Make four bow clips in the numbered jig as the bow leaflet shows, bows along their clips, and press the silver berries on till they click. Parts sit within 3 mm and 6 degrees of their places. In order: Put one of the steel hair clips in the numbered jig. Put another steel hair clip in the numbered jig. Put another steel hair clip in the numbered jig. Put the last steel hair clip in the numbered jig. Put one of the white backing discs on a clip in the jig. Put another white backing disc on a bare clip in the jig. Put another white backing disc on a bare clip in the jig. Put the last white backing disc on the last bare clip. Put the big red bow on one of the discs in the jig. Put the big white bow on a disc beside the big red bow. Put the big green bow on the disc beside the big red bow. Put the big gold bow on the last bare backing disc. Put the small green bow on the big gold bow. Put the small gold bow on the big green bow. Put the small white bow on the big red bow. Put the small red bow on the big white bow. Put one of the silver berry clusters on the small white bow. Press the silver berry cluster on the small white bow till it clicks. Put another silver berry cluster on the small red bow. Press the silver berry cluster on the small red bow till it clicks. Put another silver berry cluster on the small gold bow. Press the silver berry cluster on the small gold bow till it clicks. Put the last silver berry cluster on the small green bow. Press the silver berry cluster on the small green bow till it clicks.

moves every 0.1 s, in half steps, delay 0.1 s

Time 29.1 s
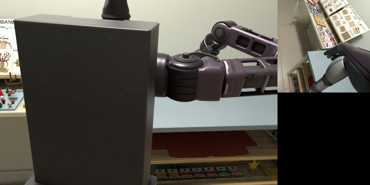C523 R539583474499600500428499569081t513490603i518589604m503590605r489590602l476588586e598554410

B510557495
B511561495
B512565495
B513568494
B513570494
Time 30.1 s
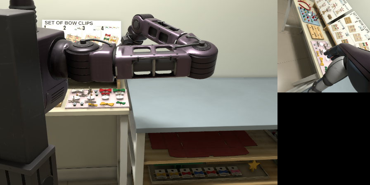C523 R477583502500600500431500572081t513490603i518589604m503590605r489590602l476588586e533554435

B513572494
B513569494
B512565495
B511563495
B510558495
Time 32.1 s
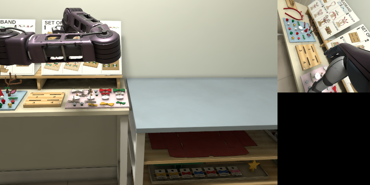C523 R420583531499600500433500575081t513490603i518589604m503589605r489590602l476588586e473554461

Ri496500500m500460486r500467495l501480506
Ri496500500m501453466r501449473l505453495
Ri497500500m502467462r502457459l506449471
Rm502487472r502479461l504469461
Rm501497488r501495481l501492473
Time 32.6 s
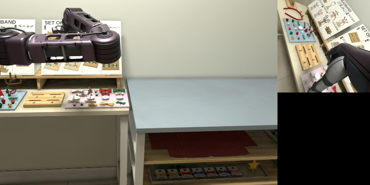C523 R420583531499600500434500575061t513490603i513589604m505537566r491533564l482532563e473554461

Rl500500490
Rt500502501i500498501m500500499r500501497l500501495
R498506504t500509500i500491499r500501497
R499516508500502500500t500512496i500489496
R501526514500506500500t500512494i500487490
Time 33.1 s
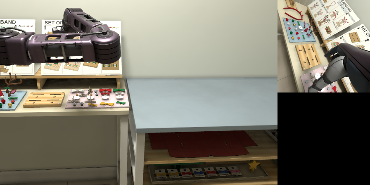C523 R421584531499600500434500575049t512496603i513579604m505537562r492534556l482533550e474554462

R501534517500508500500i500489488
R501542523500508500500i501490491
R500548526500510500500i501490496
R503552529500512500500t499495489i501491499
R503552529502514499500t499502487i501488500
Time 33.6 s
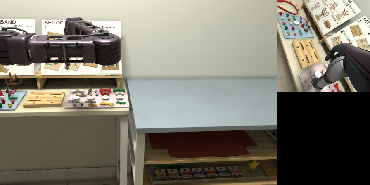C523 R421595537499600499440500580030t513506599i514562592m505537562r492534556l482533550e474557465

R503552529502516499500t500509491i500495500
R502552527502516499500t500510495i500495500
R503554529499516498500t501509498i500497500
R502554527499516498500t501511500
R503554529502516499500t501510500
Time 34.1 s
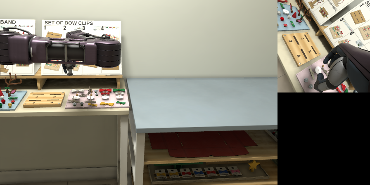C523 R423608544500600499451501587013t514519591i515554592m505537562r492534556l482533550e473562471

R503552529502516499500t500500499i501496499
R503552529502516499500t500495500i500499500
R500552528502516499500t501501500e496518524
R502552527502514499500t501503500
R503550526500512500500t500504500i500501500
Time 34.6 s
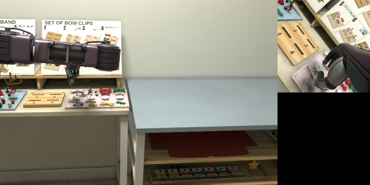C523 R424622551500600500463500593009t515523591i515552592m505537562r492534556l482533550e472567477

R502548524500512500500t500501499i501498499
R501542523500512500500t500506497i501493496m500500498r500500498l501500498
R501536520502508499500t500500499i499500500m499500500r500500499l501500500
R501530517502506499500t500501501i499503502m500500501r500500501
R501524514m500500501r500500501l500500501
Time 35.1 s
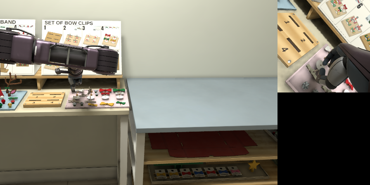C523 R424632557500600500471500596005t515526589i515551591m505536562r492534555l483533550e470572482

R500520510500504500500i500502501
R499512506
hold
hold
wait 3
R497498500
